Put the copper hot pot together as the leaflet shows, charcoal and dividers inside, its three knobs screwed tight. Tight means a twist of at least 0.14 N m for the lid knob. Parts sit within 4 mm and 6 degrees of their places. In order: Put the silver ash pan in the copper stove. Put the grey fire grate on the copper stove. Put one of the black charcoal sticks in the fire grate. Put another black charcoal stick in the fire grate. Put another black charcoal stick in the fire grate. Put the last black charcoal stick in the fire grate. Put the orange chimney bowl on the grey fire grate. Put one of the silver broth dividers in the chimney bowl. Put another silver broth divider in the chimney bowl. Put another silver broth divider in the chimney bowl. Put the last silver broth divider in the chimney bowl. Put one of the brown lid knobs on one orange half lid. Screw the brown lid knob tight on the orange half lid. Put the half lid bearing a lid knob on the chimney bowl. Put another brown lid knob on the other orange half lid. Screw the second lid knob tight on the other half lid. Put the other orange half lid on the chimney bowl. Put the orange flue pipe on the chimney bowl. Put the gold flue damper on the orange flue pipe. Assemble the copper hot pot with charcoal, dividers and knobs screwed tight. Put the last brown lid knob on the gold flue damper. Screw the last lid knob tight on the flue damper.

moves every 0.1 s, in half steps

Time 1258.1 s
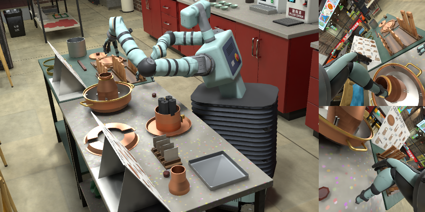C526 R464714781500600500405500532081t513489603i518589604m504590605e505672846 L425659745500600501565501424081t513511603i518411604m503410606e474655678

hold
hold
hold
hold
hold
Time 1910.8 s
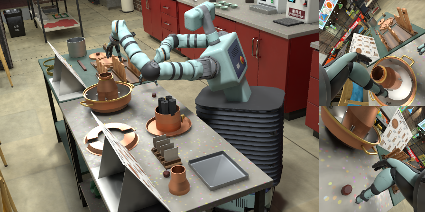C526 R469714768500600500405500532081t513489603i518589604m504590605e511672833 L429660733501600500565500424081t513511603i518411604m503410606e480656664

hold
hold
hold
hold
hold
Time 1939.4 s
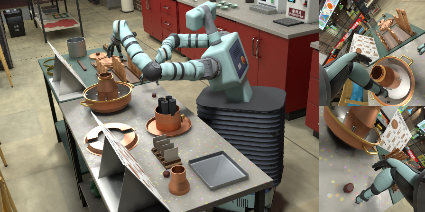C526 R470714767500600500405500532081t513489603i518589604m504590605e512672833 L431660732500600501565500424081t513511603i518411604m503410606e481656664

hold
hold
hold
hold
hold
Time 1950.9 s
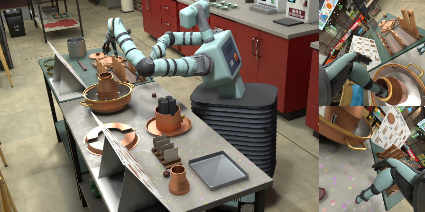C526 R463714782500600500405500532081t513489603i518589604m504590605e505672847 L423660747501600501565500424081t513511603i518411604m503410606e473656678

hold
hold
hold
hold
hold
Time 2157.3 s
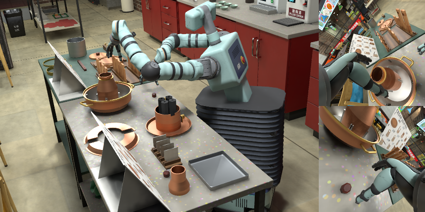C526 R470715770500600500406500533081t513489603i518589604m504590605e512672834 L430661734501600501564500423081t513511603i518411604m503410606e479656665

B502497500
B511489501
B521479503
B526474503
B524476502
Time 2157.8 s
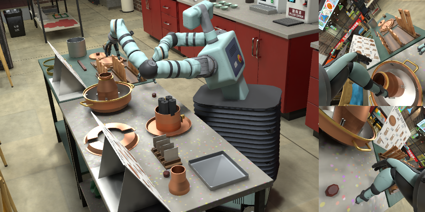C526 R465715779500600500405500532081t513489603i518589604m504590605e508673845 L426661744501600500565500424081t513511603i518411604m503410606e475657676

B515485502
hold
hold
hold
hold
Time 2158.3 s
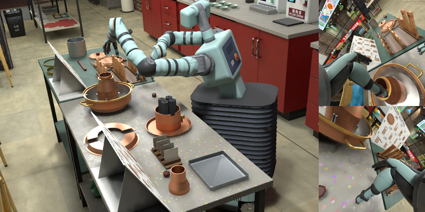C526 R464714782500600500405500532081t513489603i518589604m504590605e505672848 L425660746500600501565501424081t513511603i518411604m503410606e474656679

hold
hold
hold
hold
hold
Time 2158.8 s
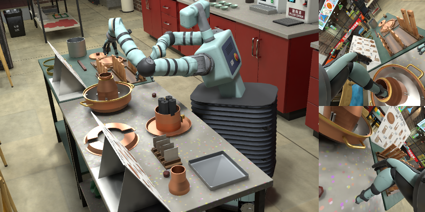C526 R463714783500600500405500532081t513489603i518589604m504590605e505672849 L424661748500600501565500424081t513511603i518411604m503410606e474656679

hold
hold
hold
hold
hold
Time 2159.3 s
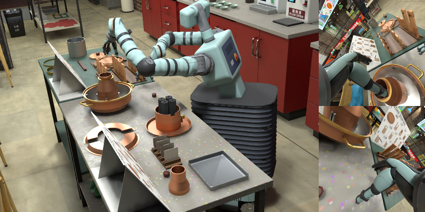C526 R463715784500600500405500532081t513489603i518589604m504590605e505672849 L424661748501600501565500424081t513511603i518411604m503410606e474656680

hold
hold
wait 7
B496504500
B487513499
B478521499
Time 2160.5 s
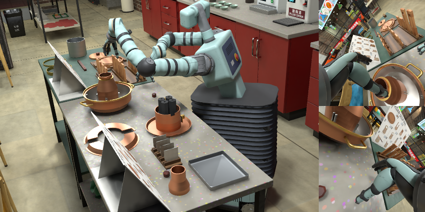C526 R464715783500600499405501532081t513489603i518589604m504590605e507672845 L424661747501600500565500424081t513511603i518411604m503410606e475656676

B474525499
B478521499
B489511500
hold
hold
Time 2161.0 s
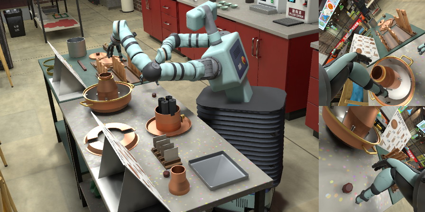C526 R470714768500600501405500532081t513489603i518589604m504590605e512673835 L431660732500600501565501424081t513511603i518411604m503410606e479656666

hold
hold
hold
hold
hold
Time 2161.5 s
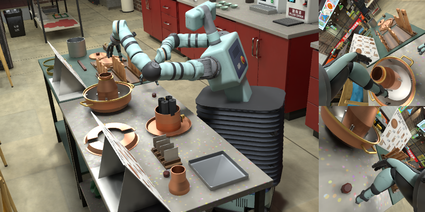C526 R470714769500600500405500532081t513489603i518589604m504590605e512672834 L430660734500600501565500424081t513511603i518411604m503410606e480656665

hold
hold
hold
hold
hold
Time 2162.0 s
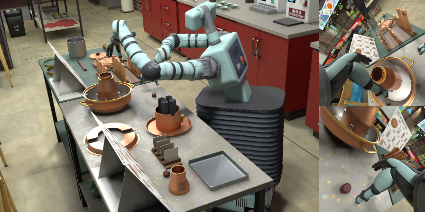C526 R469715770500600500405500532081t513489603i518589604m504590605e512672835 L430661734500600501565500424081t513511603i518411604m503410606e480656666

hold
B504495500
B513486500
B522478499
B523476499
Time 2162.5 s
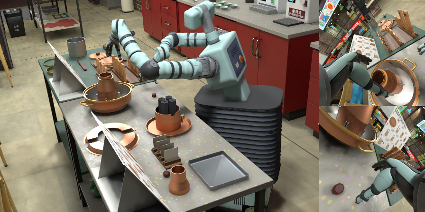C526 R467714776500600500405500532081t513489603i518589604m504590605e509673842 L427660741500600501565501424081t513511603i518411604m503410606e476656673

B517482499
B508492500
hold
hold
hold
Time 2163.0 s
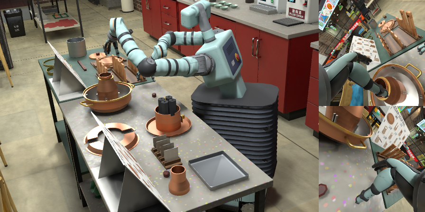C526 R465714783500600500405500532081t513489603i518589604m504590605e507672848 L425660747500600501565500424081t513511603i518411604m503410606e475656678

hold
hold
hold
hold
hold
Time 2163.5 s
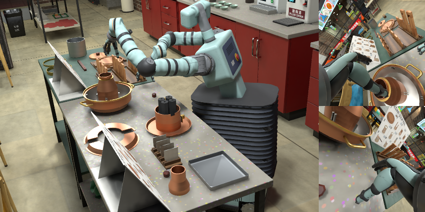C526 R464715783500600500405500532081t513489603i518589604m504590605e507672848 L425661748501600500564500424081t513511603i518411604m503410606e474656679

hold
hold
hold
hold
hold
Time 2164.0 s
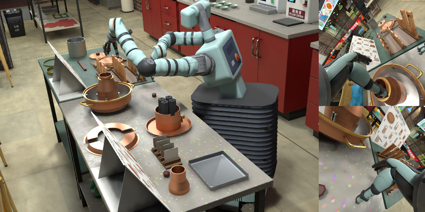C526 R464715783500600500405500532081t513489603i518589604m504590605e507672848 L425661748501600501565500424081t513511603i518411604m503410606e474656679

hold
hold
hold
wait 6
B499501500
B492509500
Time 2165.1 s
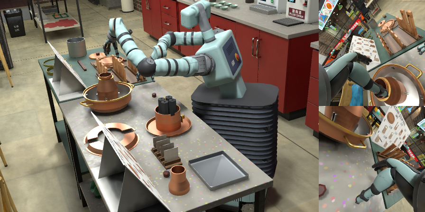C526 R464715783500600500405500532081t513489603i518589604m504590605e507672848 L425661747501600500565500424081t513511603i518411604m503410606e474656679

B483519499
B477524499
B479523500
B487514500
hold
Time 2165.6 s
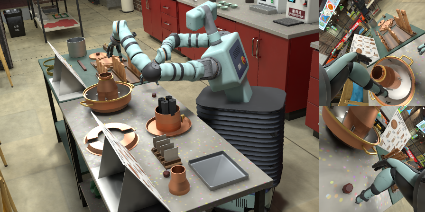C526 R470714768500600501405500532081t513489603i518589604m504590605e512672835 L430660732500600501564501424081t513511603i518411604m503410606e479656666

hold
hold
hold
hold
hold
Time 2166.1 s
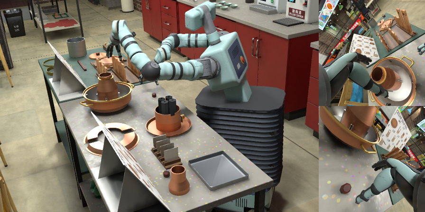C526 R469714769500600500405500532081t513489603i518589604m504590605e512672834 L430660734500600501564500424081t513511603i518411604m503410606e479656666

hold
hold
hold
hold
hold
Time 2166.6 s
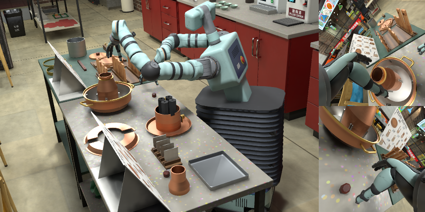C526 R469715770500600500405500532081t513489603i518589604m504590605e512672835 L430661735501600501564500423081t513511603i518411604m503410606e479656666

hold
hold
hold
B505496500
B514487500
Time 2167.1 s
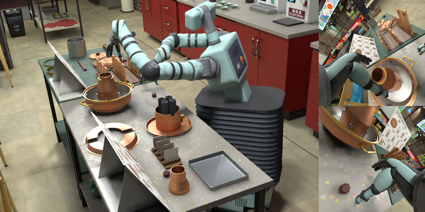C526 R469714771500600500405500532081t513489603i518589604m504590605e511672836 L429660735500600501564501423081t513511603i518411604m503410606e479656667

B523479500
B525477500
B519482500
hold
hold
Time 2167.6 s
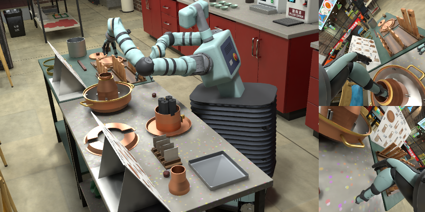C526 R462715785501600499405501532081t513489603i518589604m504590605e506672848 L423661750501600500564499423081t513511603i518411604m503410606e473656679

hold
hold
hold
hold
hold
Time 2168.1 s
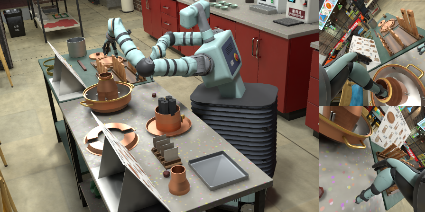C526 R463715783500600500405500532081t513489603i518589604m504590605e506673848 L423661748501600500564500423081t513511603i518411604m503410606e473656679

hold
hold
hold
hold
hold
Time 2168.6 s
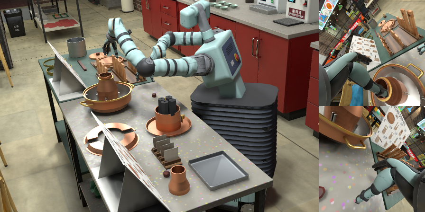C526 R463715783500600500405500532081t513489603i518589604m504590605e506672848 L424661748501600500564500423081t513511603i518411604m503410606e473656679

hold
hold
hold
hold
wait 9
B494506501
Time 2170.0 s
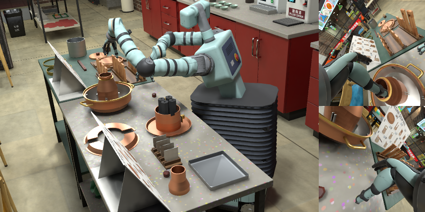C526 R463715783500600500405500532081t513489603i518589604m504590605e506672848 L424661748501600501564500423081t513511603i518411604m503410606e473656679

B483515501
B475522502
B474524503
B481518502
hold
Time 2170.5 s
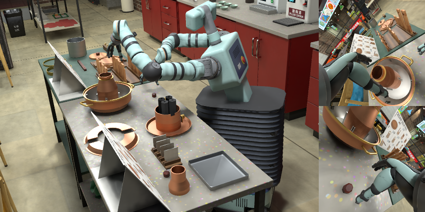C526 R470714766500600501405499532081t513489603i518589604m504590605e511672833 L431660730500600502565501424081t513511603i518411604m503410606e480656664

hold
hold
hold
hold
hold
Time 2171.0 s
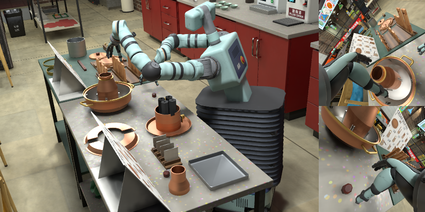C526 R469715769500600500405500532081t513489603i518589604m504590605e511672833 L430661733501600500565500424081t513511603i518411604m503410606e480656664

hold
hold
hold
hold
hold
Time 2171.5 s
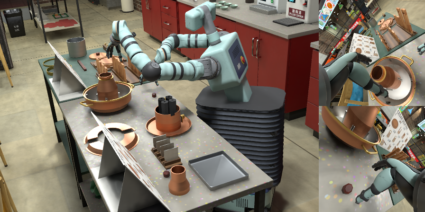C526 R469715768500600500405500532081t513489603i518589604m504590605e512672833 L430661733501600500565500424081t513511603i518411604m503410606e480656664

hold
hold
B504496500
B512487499
B520478498
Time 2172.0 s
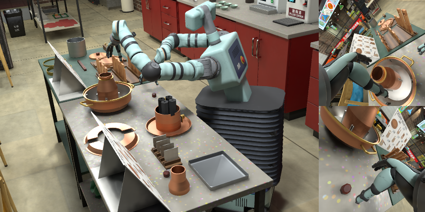C526 R469714770500600501405500532081t513489603i518589604m504590605e511673837 L429660734500600501565501424081t513511603i518411604m503410606e479656668

B524474497
B520478498
B510489499
hold
hold
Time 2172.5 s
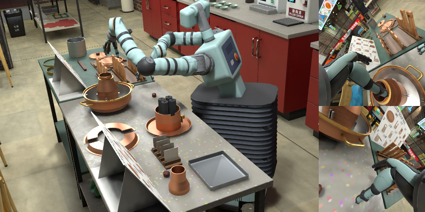C526 R464715784500600499405500532081t513489603i518589604m504590605e507672848 L425661749500600500564500423081t513511603i518411604m503410606e475656679

hold
hold
hold
hold
hold
